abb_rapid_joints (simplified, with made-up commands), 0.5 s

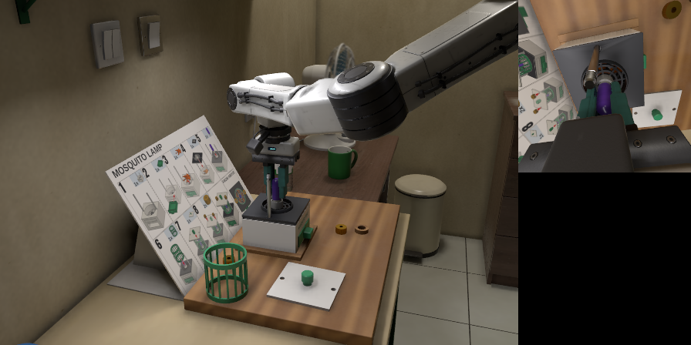R joints -19 65 93 83 -66 -84 48, 765 -232 913, 0 0 -100, -91 40 0, 20. Torso joints 546. Base. Camera 857 765 1359, -5 -93 -37, -100 6 -3
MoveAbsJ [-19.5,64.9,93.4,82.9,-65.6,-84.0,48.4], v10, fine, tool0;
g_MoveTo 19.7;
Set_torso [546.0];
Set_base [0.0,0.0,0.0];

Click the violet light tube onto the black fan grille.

MoveAbsJ [-19.4,64.7,93.5,82.6,-65.4,-83.8,48.5], v10, fine, tool0;
g_MoveTo 32.7;
Set_base [0.0,-0.1,0.0];
